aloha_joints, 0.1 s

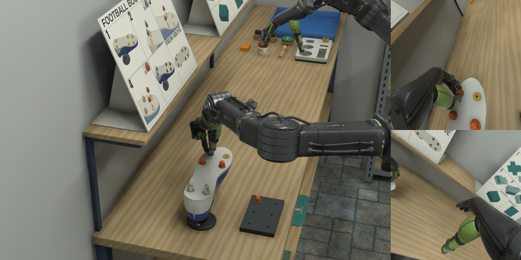R joints 102 52 -66 112 -103 99 -124, 469 -213 361, 0 0 -100, 100 0 0, 96, tips 15 -12 123, 21 106 124, 4 106 125, -13 107 122, -28 104 102. L joints 97 37 -105 85 97 -43 -1, 580 116 145, 0 1 -100, -68 74 1, 7, tips 14 -34 125, 24 -57 126, 6 -55 126, -10 -43 56, -22 -41 51. Torso joints 407. Base. Camera 21 1531 1074, 34 -80 -49, -92 -39 0
[1.690, 0.650, -1.830, 1.480, 1.692, -0.752, -0.026, 0.07, 0.014, -0.034, 0.125, 0.024, -0.057, 0.126, 0.006, -0.055, 0.126, -0.010, -0.043, 0.056, -0.022, -0.041, 0.051, 1.781, 0.908, -1.154, 1.958, -1.793, 1.727, -2.163, 1.00, 0.015, -0.012, 0.123, 0.021, 0.106, 0.124, 0.004, 0.106, 0.125, -0.013, 0.107, 0.122, -0.028, 0.104, 0.102, 0.407, 0.000, 0.000, 0.000]

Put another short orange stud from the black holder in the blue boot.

[1.535, 0.624, -1.571, 1.321, 1.862, -0.973, -0.556, 0.00, 0.016, -0.050, 0.120, 0.022, -0.049, 0.123, 0.006, -0.048, 0.123, -0.010, -0.043, 0.057, -0.022, -0.041, 0.051, 1.790, 0.903, -1.150, 1.950, -1.786, 1.735, -2.167, 1.00, 0.015, -0.012, 0.123, 0.021, 0.106, 0.124, 0.004, 0.106, 0.125, -0.013, 0.107, 0.122, -0.028, 0.104, 0.102, 0.403, 0.000, 0.000, 0.000]
